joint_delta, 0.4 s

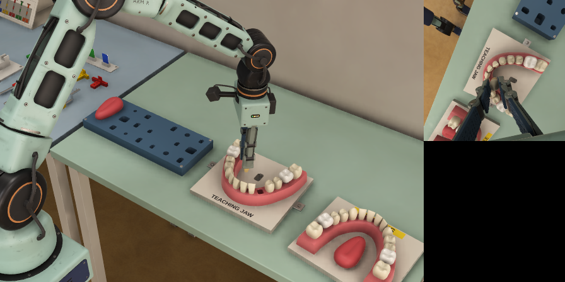R joints -3 39 -31 93 24 55 11, 532 -168 135, 0 1 -100, 73 68 0, 19. Torso joints 404. Base. Camera -326 -671 1002, 63 44 -64, 58 -81 1

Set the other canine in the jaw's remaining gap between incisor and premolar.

R558540520479510474416481 B500500500
